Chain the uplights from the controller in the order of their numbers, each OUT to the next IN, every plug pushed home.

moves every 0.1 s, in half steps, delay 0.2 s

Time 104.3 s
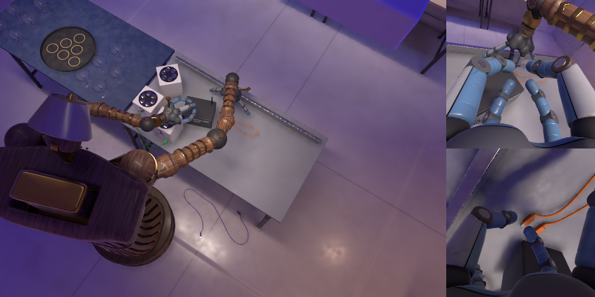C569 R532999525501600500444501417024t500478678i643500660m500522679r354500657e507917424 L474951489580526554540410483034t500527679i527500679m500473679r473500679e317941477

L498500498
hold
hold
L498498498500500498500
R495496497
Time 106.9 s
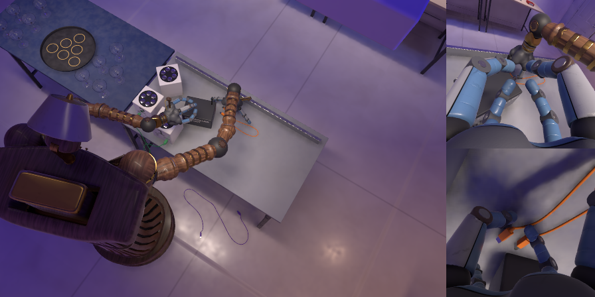C569 R533999516500600500444500417021t500478678i643500660m503519677r354500657e508925417 L474951489581524554539410482034t500527679i527500679m500473679r473500679e317942477

R474502514
R478502512m493506503
R487502504
Rm493507504
Rt500502501i503500498m496503503
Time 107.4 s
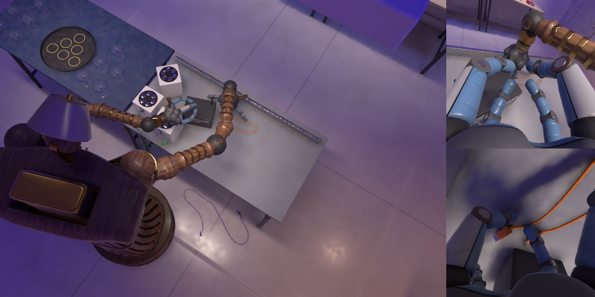C569 R528999520500600500444500417020t500478678i643500660m502518677r354500657e507924420 L474951489581524554539410482034t500527679i527500679m500473679r473500679e317942477

Rt500504501m498499502
Rm499498502
Rt500506500m499498502
Rt500506500m498503501
Rt500506500
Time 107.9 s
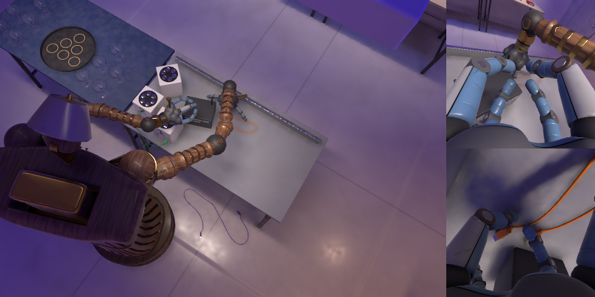C569 R527999520500600500444500417015t500482679i645500658m502516678r354500657e507924420 L474951489581524554539410482034t500527679i527500679m500473679r473500679e317942477

Rt500506500
Rt500506499
Rt500506499
Rt500506500
Rt500505501
